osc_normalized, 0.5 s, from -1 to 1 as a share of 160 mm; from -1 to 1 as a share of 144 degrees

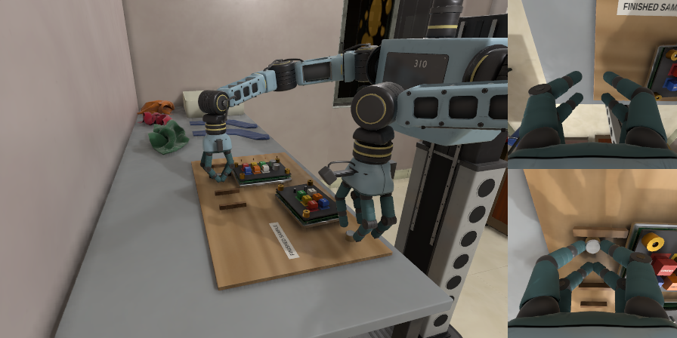R 575 -191 29, 0 7 -100, -100 -4 0, 17, tips 18 -16 131, 19 18 131, -19 7 131, -19 -5 131. L 382 239 93, -1 0 -100, 0 -100 0, 28, tips 18 22 131, 19 -22 131, -19 -22 131, -19 22 131. Base. Camera 693 629 403, -25 -89 -39, -96 27 0

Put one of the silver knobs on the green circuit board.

[-0.236, 0.165, 0.272, 0.000, 0.000, 0.201, 0.96, 0.000, 0.000, 0.000, 0.000, 0.000, 0.000, 0.000, 0.000, 0.000, 0.000, 0.000, 0.000, 0.000, 0.000, 0.000, 0.000, 0.000, 0.000, 0.49, 0.000, 0.000, 0.000, 0.000, 0.000, 0.000, 0.000, 0.000, 0.000, 0.000, 0.000, 0.000, 0.000, 0.000, 0.000]
